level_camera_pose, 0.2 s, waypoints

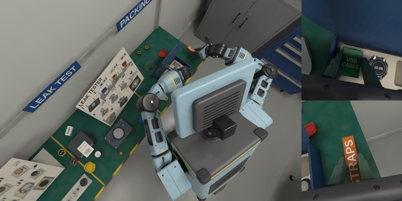R 383 926 625, -45 76 47, 71 -1 71, 27. L 170 960 434, -37 88 29, 62 0 78, 43. Base. Camera 1003, 6 97 25, 100 -6 0
R596731406455576547571499571027 L543740358463588529562500578043 B500500500

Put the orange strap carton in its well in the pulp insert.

R595731404451576542564499577025 L543740358463588529563500578047 B500501500
